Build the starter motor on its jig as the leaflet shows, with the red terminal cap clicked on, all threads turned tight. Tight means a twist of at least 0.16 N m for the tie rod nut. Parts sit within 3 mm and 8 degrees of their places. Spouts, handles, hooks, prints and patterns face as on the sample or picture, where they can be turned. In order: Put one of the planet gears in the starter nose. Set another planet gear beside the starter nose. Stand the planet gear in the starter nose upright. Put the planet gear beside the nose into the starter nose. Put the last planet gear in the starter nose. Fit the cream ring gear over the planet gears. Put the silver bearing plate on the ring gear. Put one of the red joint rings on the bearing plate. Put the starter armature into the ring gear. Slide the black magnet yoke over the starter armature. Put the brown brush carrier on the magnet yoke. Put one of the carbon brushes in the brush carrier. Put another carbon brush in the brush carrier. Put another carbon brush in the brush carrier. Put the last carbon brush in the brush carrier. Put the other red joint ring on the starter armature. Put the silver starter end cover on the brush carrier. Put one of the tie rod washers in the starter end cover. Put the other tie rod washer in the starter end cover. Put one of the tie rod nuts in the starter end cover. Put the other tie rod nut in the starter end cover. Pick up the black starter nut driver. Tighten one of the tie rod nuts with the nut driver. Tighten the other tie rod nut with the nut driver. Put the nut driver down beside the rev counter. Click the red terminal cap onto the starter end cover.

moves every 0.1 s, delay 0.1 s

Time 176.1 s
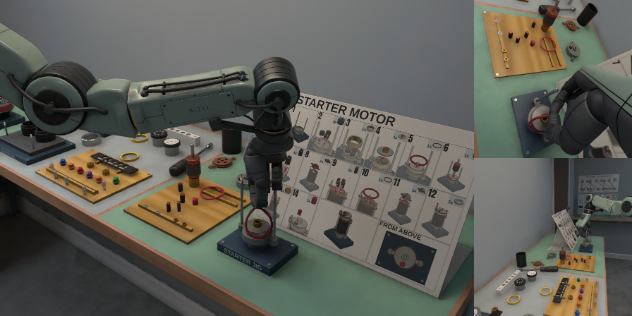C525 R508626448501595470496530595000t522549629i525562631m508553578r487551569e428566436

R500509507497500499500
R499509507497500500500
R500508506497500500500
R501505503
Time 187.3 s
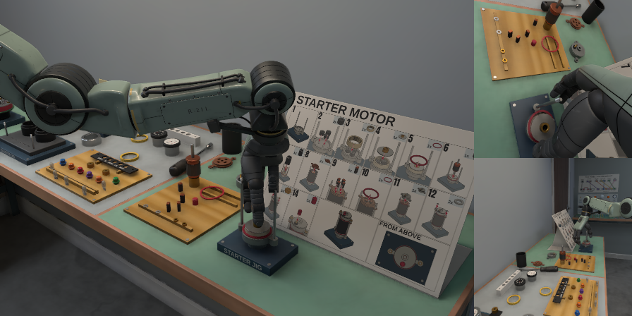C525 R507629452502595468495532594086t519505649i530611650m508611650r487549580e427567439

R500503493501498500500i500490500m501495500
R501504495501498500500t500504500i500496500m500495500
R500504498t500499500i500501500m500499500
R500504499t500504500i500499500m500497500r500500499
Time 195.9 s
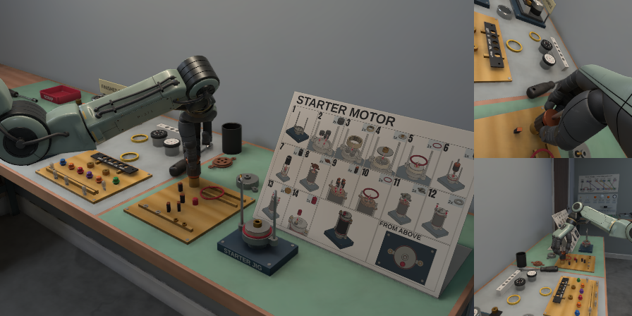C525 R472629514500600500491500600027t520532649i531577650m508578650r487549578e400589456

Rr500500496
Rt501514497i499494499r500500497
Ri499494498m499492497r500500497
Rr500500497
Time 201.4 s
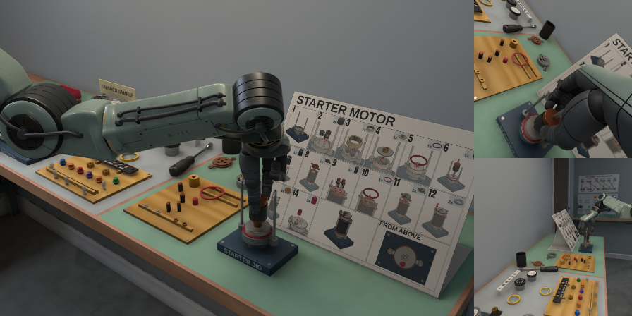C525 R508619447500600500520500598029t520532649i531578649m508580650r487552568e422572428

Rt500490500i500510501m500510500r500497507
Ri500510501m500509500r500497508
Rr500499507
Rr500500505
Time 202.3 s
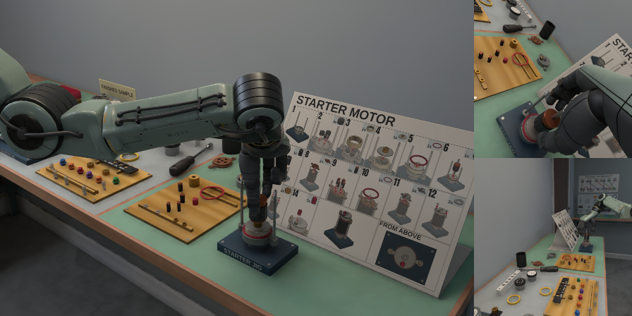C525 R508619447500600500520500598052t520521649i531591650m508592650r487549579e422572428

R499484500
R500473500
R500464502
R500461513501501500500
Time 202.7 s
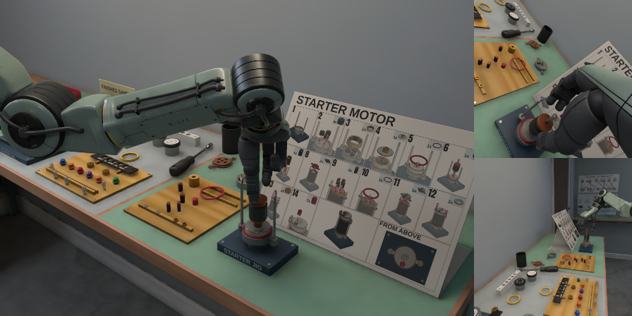C525 R508608448501600500520500598052t520521649i531591650m508592650r487549579e423571428

R500464527
R499472538502500500500
R499480545502500500500
R498484547502501500500
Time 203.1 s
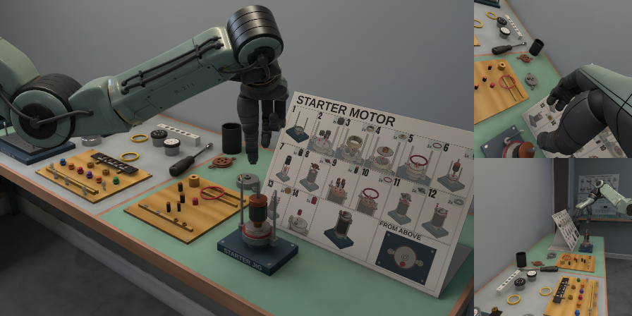C525 R507596460501600502521498598052t520521649i531591650m508592650r487549579e425570432

R498486548502501500500
R498489549503500500500
R497492549503500499500
R496496549502501499500
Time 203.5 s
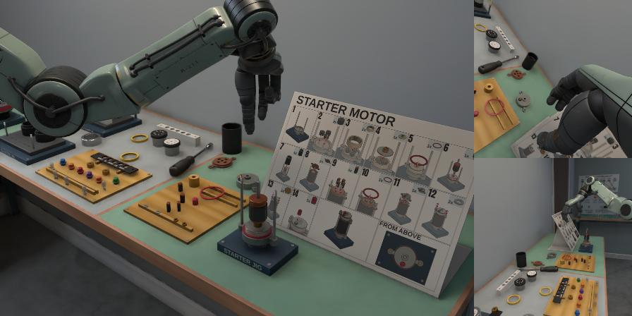C525 R507591482501600505522495597052t520521649i531591650m508592650r487549579e426569442

R496499550502501499500
R496502550503501500500
R495504549503501500500
R495508548502501499500
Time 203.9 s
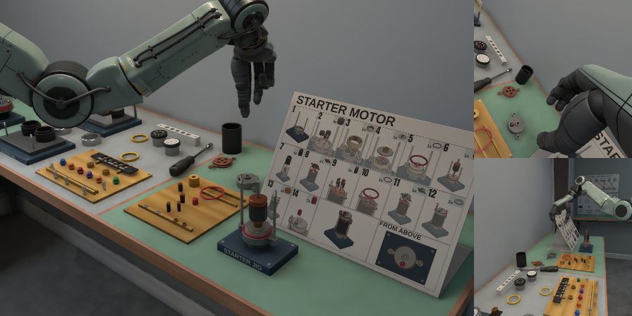C525 R504591507502600508523491597052t520521649i531591650m508592650r487549579e424569454

R494511548502500499500
R493514547502500499500
R493516547503501499500
R493518546503501499500
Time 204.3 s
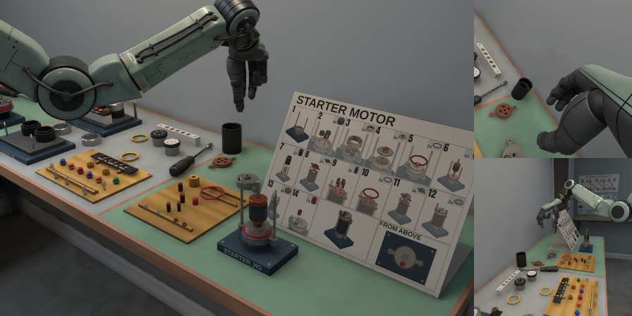C525 R502596525502599510524489597052t520521649i531591650m508592650r487549579e422569461

R493520544502501499500
R493523543502501499500
R493525542
R492526541502501499500
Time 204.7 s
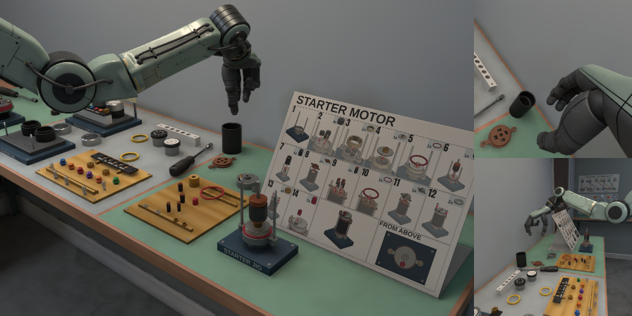C525 R499605545503599513525487596052t520521649i531591650m508592650r487549579e419569470

R492527540503501498500
R493527538
R493525535502500499500
R495519526
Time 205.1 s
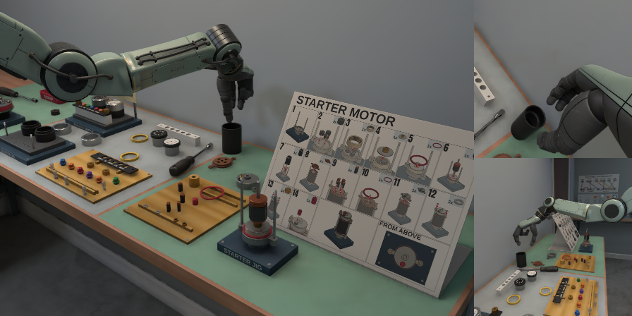C525 R495617563504599515525484595052t520521649i531592650m508592650r487549579e417566478

R497513516501501499500
R499505507
R500501502501500499500
hold
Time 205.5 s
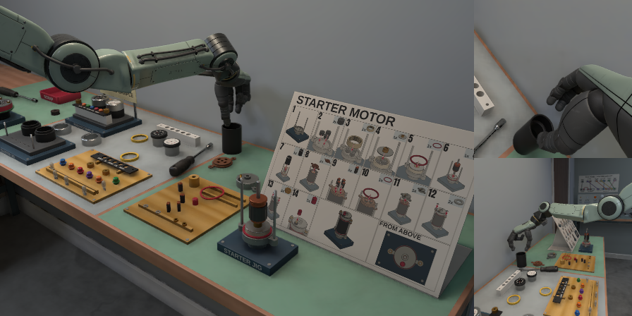C525 R494621570505599516526483595052t520521649i531592650m508592650r487549579e417563483

hold
hold
hold
R500508499t500497500i499503500m500502500
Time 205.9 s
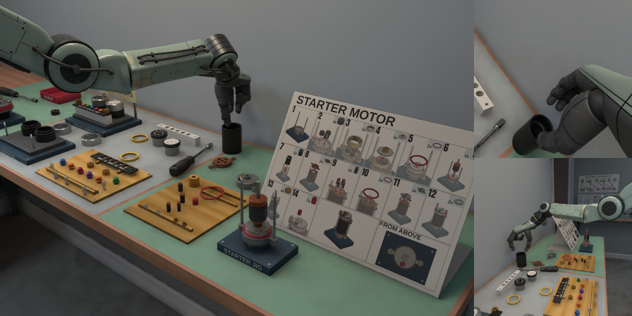C525 R494621570505598517526482595052t520521649i531592650m508592650r487549579e417564483

R501517498t500494500i499506500m500506500
R501521498t500493500i500507500m500507500
R501520499
R500517499
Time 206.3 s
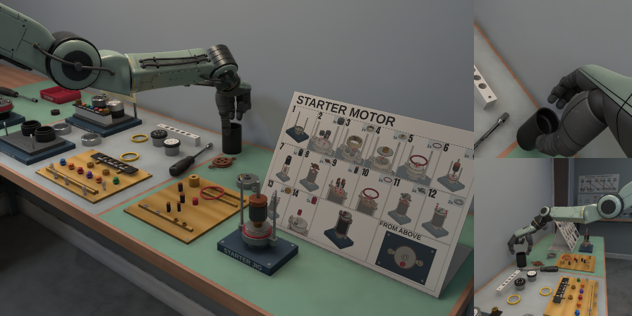C525 R494629569505598517526483595065t520515649i531598651m508598650r487549579e418562483

R500512500
R500506500500500500500
hold
hold
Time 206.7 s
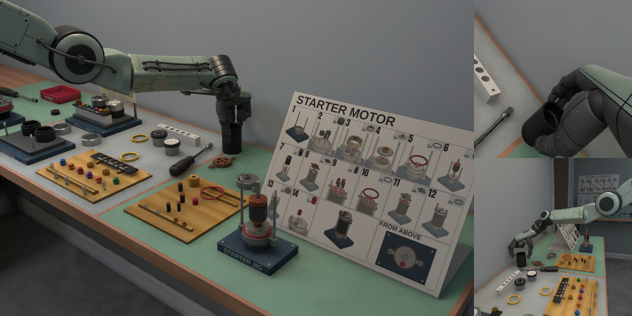C525 R495633569505598517526483595067t520514649i531599650m508599650r487549579e419560484

Rt500504500i500499500m500498500
Rt500507500i500496500m500495500
Ri500495500m500495500
Rt500504500i500495500m500494500
Rt500499500i500494500m500494500
Ri500494500m500494500
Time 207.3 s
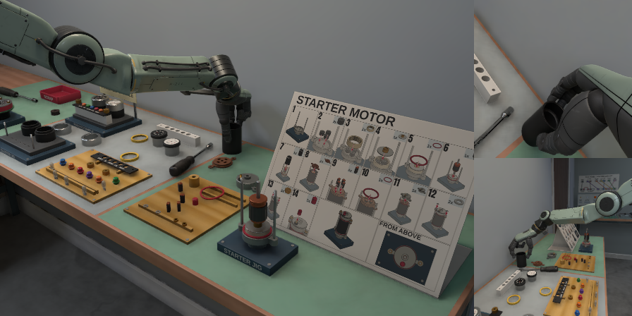C525 R495633569505598517526483595057t520519649i531594651m508594650r487549579e419560484

Ri500493500m500494500
Ri500493500m500499500
Rt500505500i500496499m500497499
Rt501516498i499494498m500493497r500500498
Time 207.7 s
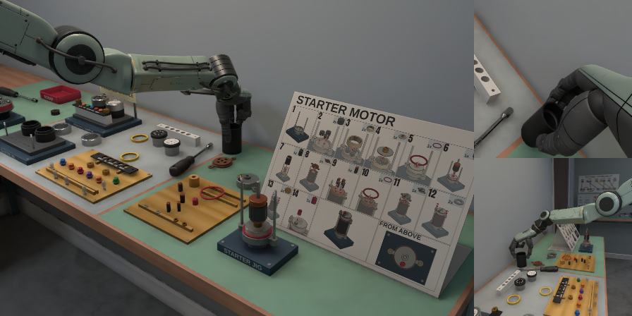C525 R495633569505598517526482595052t519517649i531587651m508588651r487549579e419560484

Rt502525495i498490497m500489496r500500496
Rt502527495i498487497m500488496
Rt502527495i498485497m500486496r500500497
Rt502526495r500500497
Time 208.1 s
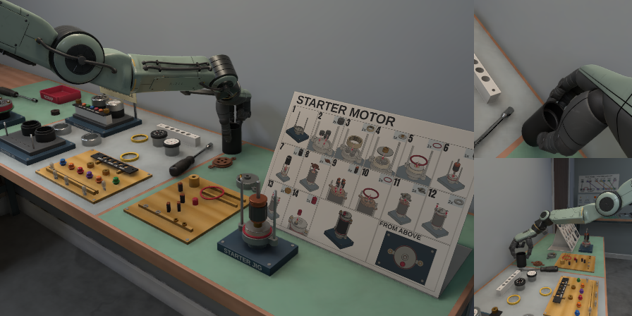C525 R495633569505598517526483595048t520520649i531587650m508588650r487549575e419560484

Rr500500497
Rr500501497
Rr500501497
R500498499
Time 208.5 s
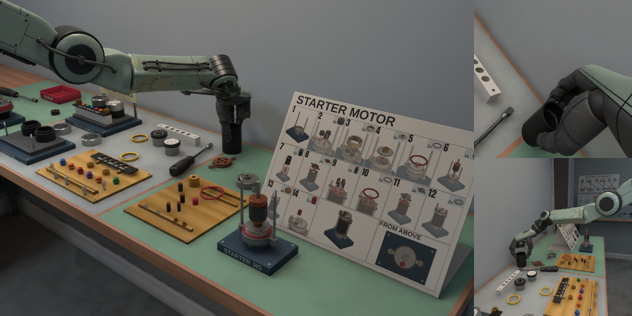C525 R495633569505598517526483595048t519520649i531587650m508587650r487549572e419560484

R500491498r500501497
R501482496
R503473488
R504467478500499500500r500501499
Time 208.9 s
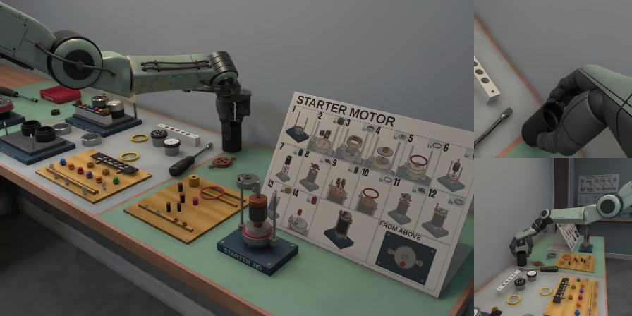C525 R495628568505598517526483595048t520519649i531586650m508587649r487550568e417564481

R505466469500498500500
R507466464
R508467461500498501500
R508466460
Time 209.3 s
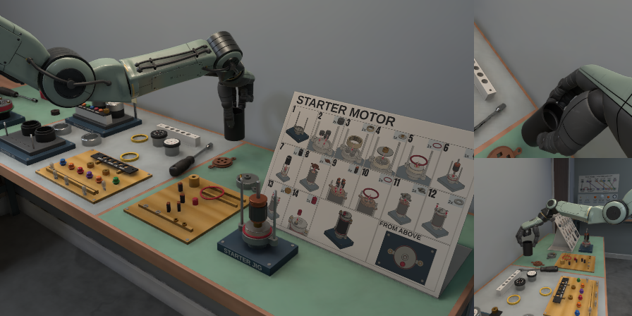C525 R497616556505598517524482595048t520519649i531586650m508587649r487551568e416569475

R508467459500498500500
R507469458500498500500
R507471456500498501500
R507473455500497501500i499487497m499488497
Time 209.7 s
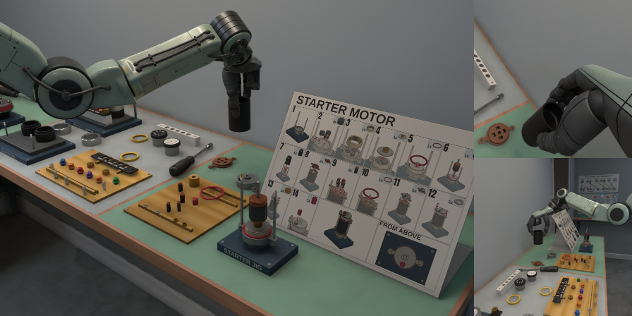C525 R501601536505598517521482596048t520519649i531586650m508587649r487551568e419571464

R507474454
R507475454499498501500
R506477453499497501500
R506479453500497500500
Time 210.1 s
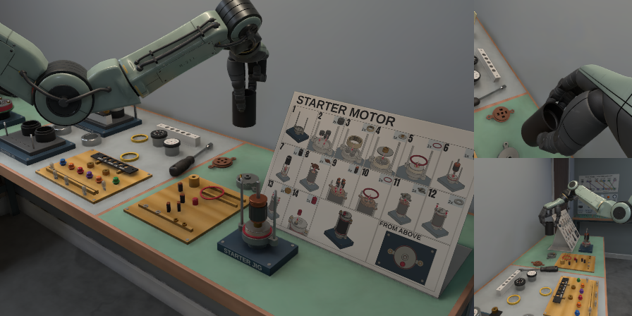C525 R503591516503598517518483597048t520519649i531586650m507587650r487551568e423570455

R506482451500498500500
R505484450500498501500
R504487449500498501500
R504489450499497500500
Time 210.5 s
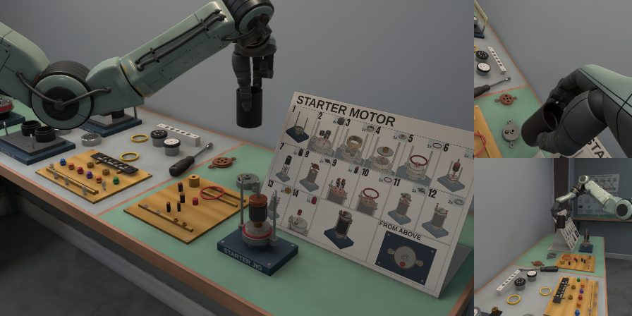C525 R505585497503598518515482597048t520519649i531586650m507587650r487551568e426568447

R503492449499497500500
R503494449500498500500
R503498449500498501500
R502501449499497501500
